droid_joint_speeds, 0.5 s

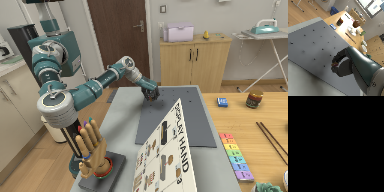R joints 61 62 -66 121 44 -77 63, 525 -203 73, 1 -1 -100, 100 -9 1, 9, tips 15 34 124, 24 58 125, 7 58 125, -10 41 58, -22 41 53. Torso joints 642. Base. Camera 498 -838 513, -1 83 -55, 100 -5 -9

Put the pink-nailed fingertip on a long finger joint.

[0.13, 0.35, 0.23, -0.25, 0.46, 0.11, -0.49, 1.00, 0.000, 0.000, 0.000, 0.000, 0.000, 0.000, 0.000, 0.000, 0.000, -0.002, 0.003, -0.002, 0.000, 0.000, 0.000, 0.000, 0.000, 0.000, 0.000]
